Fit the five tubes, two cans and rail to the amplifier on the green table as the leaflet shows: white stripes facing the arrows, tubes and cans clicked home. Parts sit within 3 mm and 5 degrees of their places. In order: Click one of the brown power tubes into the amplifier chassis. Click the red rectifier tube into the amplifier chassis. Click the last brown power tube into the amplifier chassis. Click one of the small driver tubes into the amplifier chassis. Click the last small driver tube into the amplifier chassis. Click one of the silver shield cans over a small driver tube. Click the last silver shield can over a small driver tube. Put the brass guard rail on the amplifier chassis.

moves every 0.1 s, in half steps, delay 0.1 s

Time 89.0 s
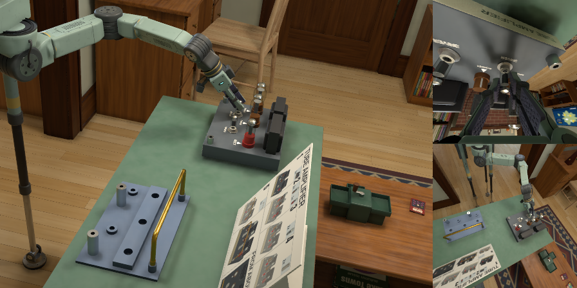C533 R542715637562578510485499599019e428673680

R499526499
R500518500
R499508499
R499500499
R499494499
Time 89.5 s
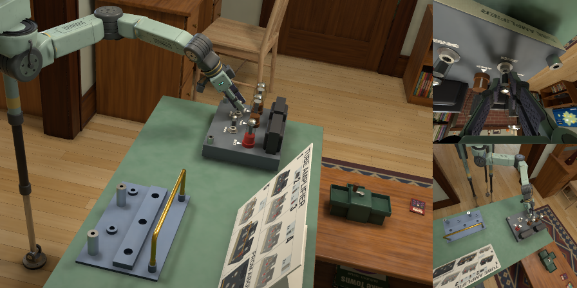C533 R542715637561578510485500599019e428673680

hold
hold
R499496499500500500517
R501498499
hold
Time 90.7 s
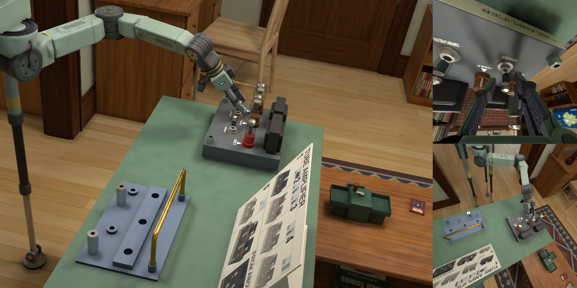C533 R542714637561579510485500599036e428673679

R454452486500502500500
R435442476501508501508
R423448460501514504500
R413462445501522504500
R412482432500528506500
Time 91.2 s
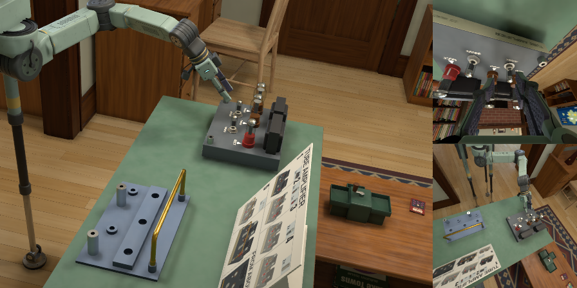C533 R525702629561579505494499600044e420666684

R414496428500532506500
R418508424500534508500
R418512418500536508500e489512508
R421514415500536506500e497520506
R422514414499536504500e500516503
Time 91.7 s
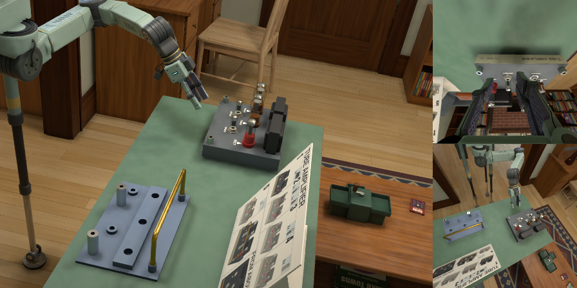C533 R504703609556582488523498597044e415667687

R424514410499536504500e507510499
R427514410500536503500
R430514407499536501500
R432514407499536501500
R434512405496536501500
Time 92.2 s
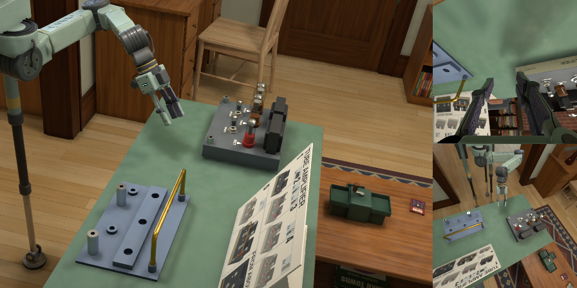C533 R485706586548583471552499586044e419669685

R438512404496536501500
R439512403497536500500
R444512401496536499500
R445512400496536499500
R445512397494536497500e559516449
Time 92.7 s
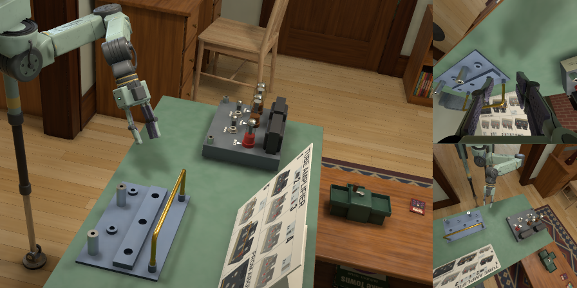C533 R470709561537581455576501565044e432671676

R449514399496534496500e560516444
R452516402496532496500e559514437
R461518410497528497500e555514436
R470518423496522499500e545518443
R485520447496514499500e528512462
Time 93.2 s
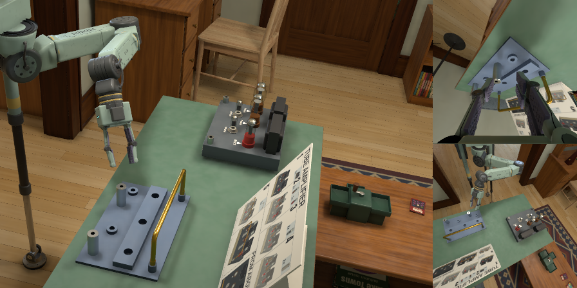C533 R459713537526579445590500543044e446675661

R496518470e514508480
R502510490e504504493
R501502499500500500500e501504499
R501500501
hold
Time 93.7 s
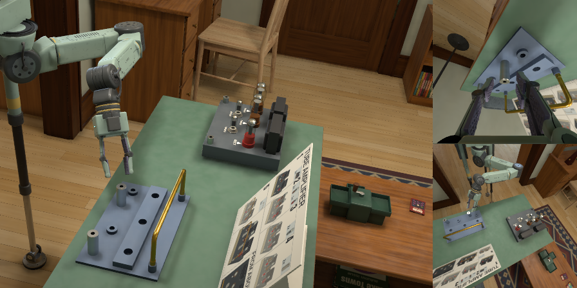C533 R458715533525578443591500541044e448676658

hold
hold
R503508494
R506520486
R510536476
R512544469500502500500
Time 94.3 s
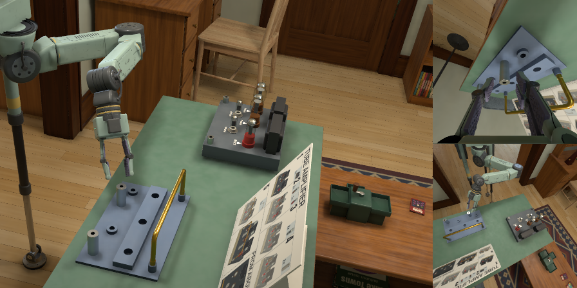C533 R459718531525579443591500541044e450677655

R512544469
R512538472
R510526482
R506516489500500500460
R502510493499500501460
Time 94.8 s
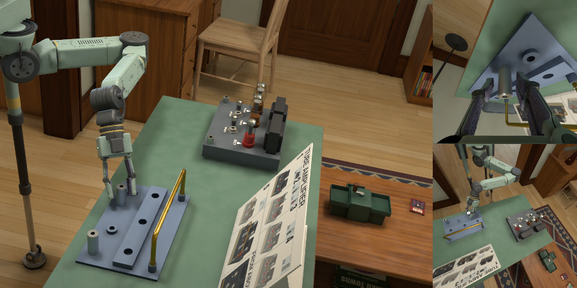C533 R462728525525579443592500540044e453682650

R501506496500500500460
R501502499500500500460
hold
hold
hold
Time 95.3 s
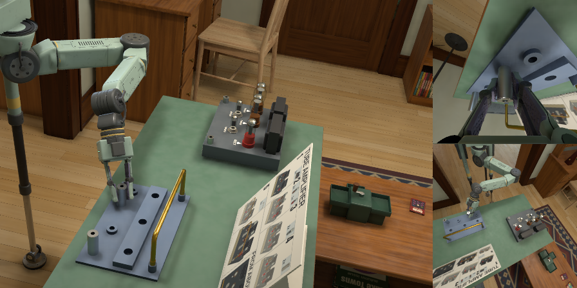C533 R462729524524579443592500540025e453682649

hold
R500486500
R501472501500498500500
R511464514500494500500
R526462530500488500500
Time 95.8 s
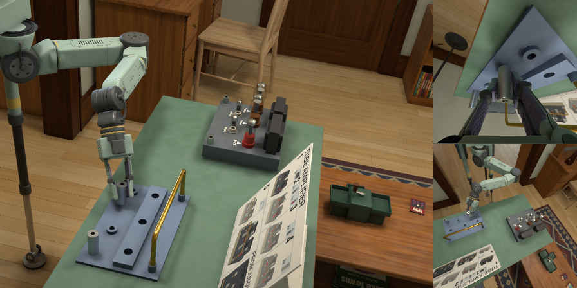C533 R463725524525578443591500541024e453679650

R547462555500480500500
R564460572500474500500e468484553
R572466580500470500500e465488553
R575470583500468500500e465490547
R578472586501468499500
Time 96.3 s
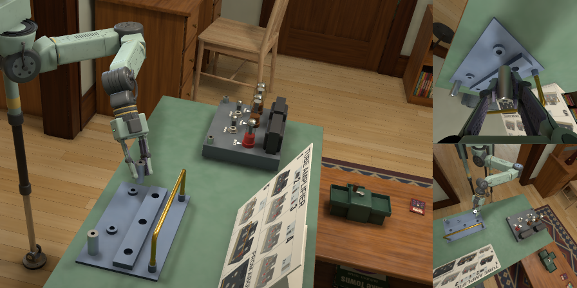C533 R477716540536578449581500558024e445675662

R575474586503468500500
R575474586501468499500
R573476585500468500500
R575476586500468500500
R576474588500466500500
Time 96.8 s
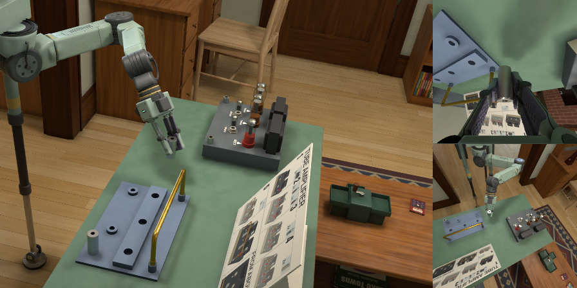C533 R496709562548579462562500579024e437671672

R573474585501466499500
R573476585501468499500e487488510
R573476585501468499500e490488507
R576476588500468500500e493488504
R575476586501468499500e497486500
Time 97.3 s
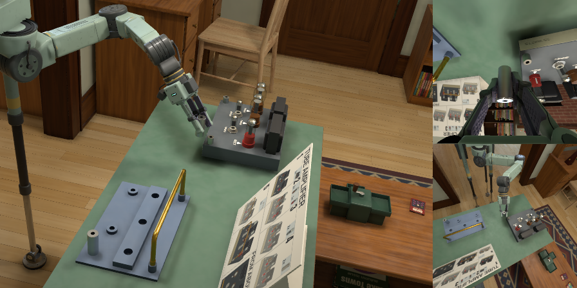C533 R515703585557579477537500593024e433668674

R573478588501466499500
R572480586501466499500
R569486580500470500500
R558492566501476499500
R544500552501480499500
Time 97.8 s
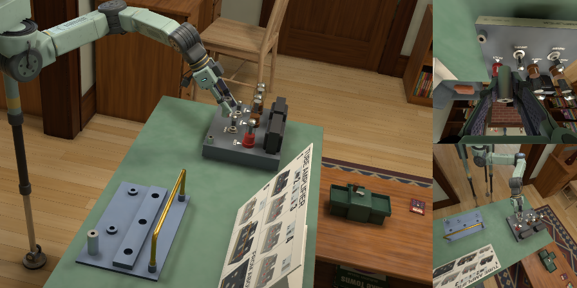C533 R534698606561579494510500599024e434665673

R525508529501488499500
R511514512
R503512503
hold
hold
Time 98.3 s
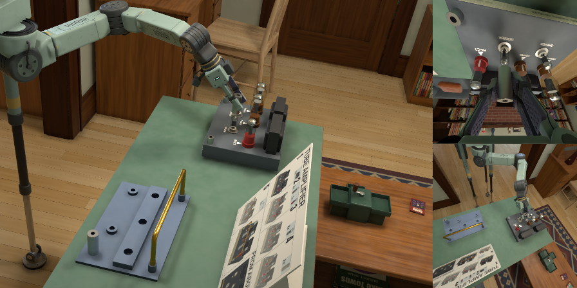C533 R538700612562579499503499600024e435665673

hold
hold
R499508499
R499518499
R500532500
R500540500
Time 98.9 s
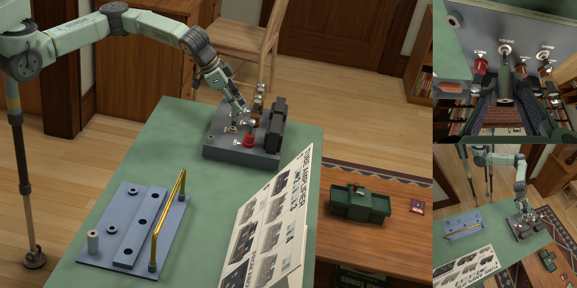C533 R538702611562579499503499600024e435666673

R500546500
R500546500
R500542500
R500530500
R499520499e501518501
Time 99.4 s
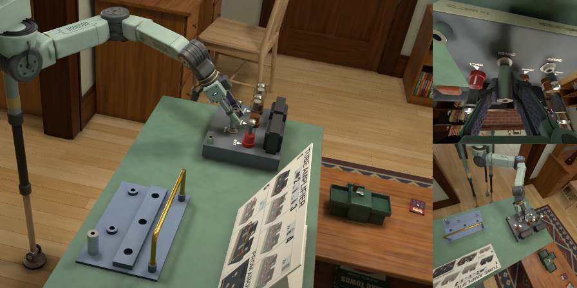C533 R538713612562579499503499600024e435671674

R500514500
R500508500
R500504500501498501500
hold
hold
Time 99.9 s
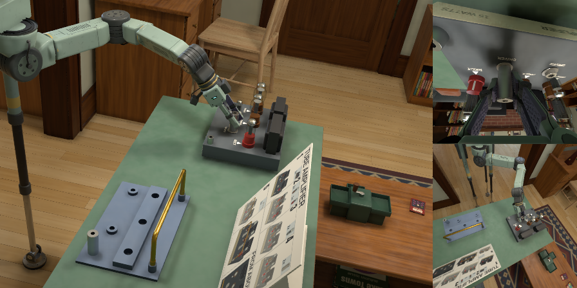C533 R538716611561579500502498600024e435674674

R500508500
R500516500
R500520500
R499524501
R500526500
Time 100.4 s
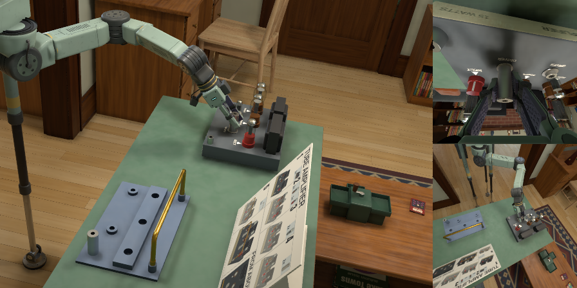C533 R538717612562578500502499600024e435674674

R500522500
R500516500
R500508500
R499502499
R499496499
hold
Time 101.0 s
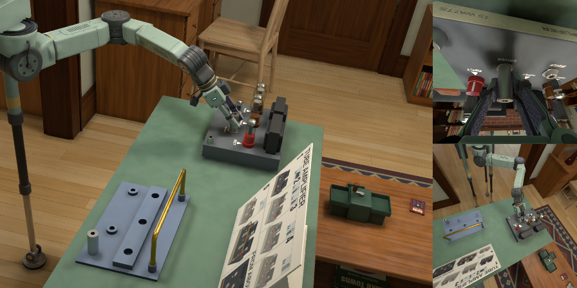C533 R538717612562578500502499600024e435674674

hold
R500498500499502501520
hold
R500498500501500501500
hold
hold
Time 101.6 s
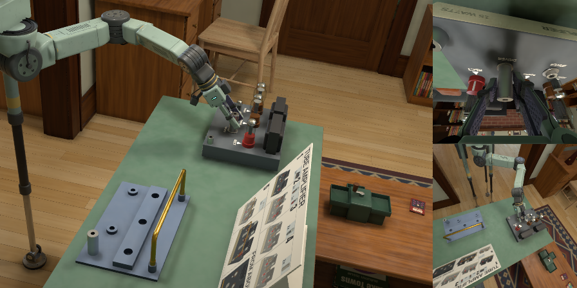C533 R538716611561579500503498600039e435673674

hold
hold
hold
R492488500
R477474500
R459448498
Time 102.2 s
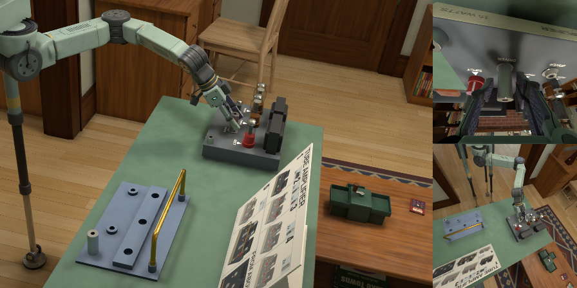C533 R537715611561579500502498600044e434672674

R442432495500502500500
R430424487499504501500
R421428479499506501500
R416436467500510503500e471468514
R413448456500512503500e477476511
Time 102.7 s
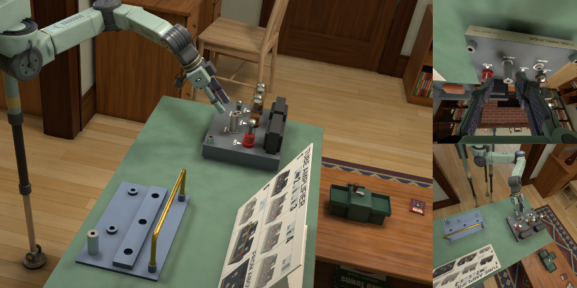C533 R521698608562579497505499600044e426662679

R416468442500516503500
R416482428500520503500
R422502419500522503500
R428514414500524503500
R432520410500526503500
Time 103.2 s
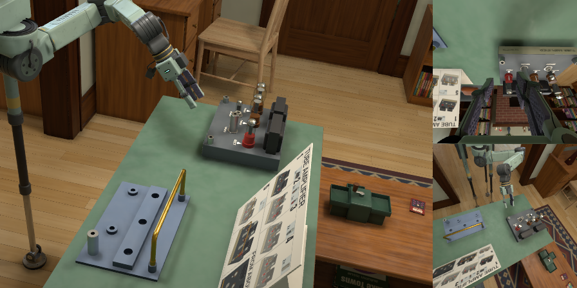C533 R500692592559580488521499598044e426659679

R435520410500526503500
R434520405499526504500e537504470
R437520408500524503500e542506465
R438520407499524501500
R441520407499524501500
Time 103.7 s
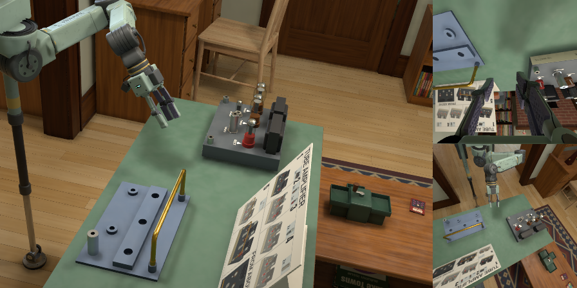C533 R485697571554581477540499592044e433659673

R444520404499524501500
R445520403497524500500
R447520401497524500500
R448518403497524500500
R449518402499524499500
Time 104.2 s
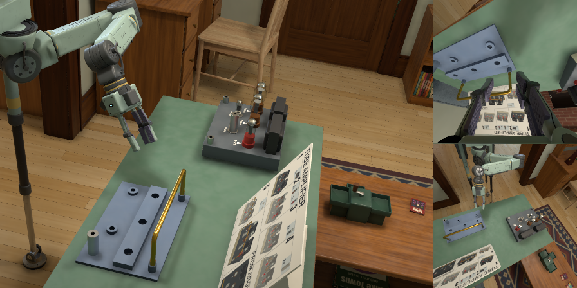C533 R469702544548580464560500580044e447658654

R452518402497524497500e544508419
R455518402497524497500
R454520397496524499500
R457520397496524499500
R461518399496524499500
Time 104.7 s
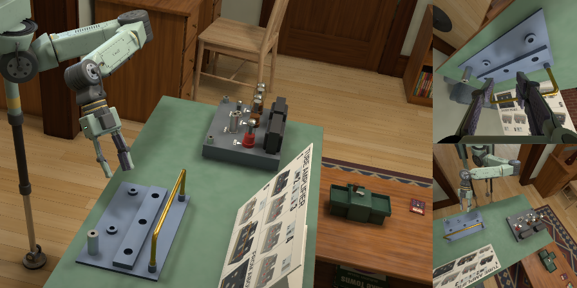C533 R457707518540579454575500566044e457659631

R462518397497524497500
R464522399497522497500e517520408
R469524410497518497500e514528422
R479522426496514499500e507524435
R492520449496510499500
